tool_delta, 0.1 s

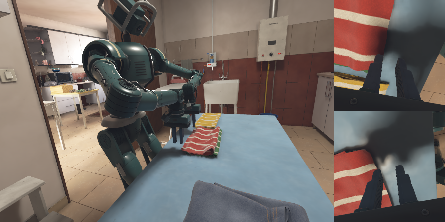R 28 329 702, 0 100 0, -92 0 40, 21. L 116 331 902, 3 100 0, -91 3 40, 21. Base. Camera 1172, -2 25 97, 100 8 0

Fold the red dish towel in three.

R502492501501500500500 L498494501501500500500 B500500500
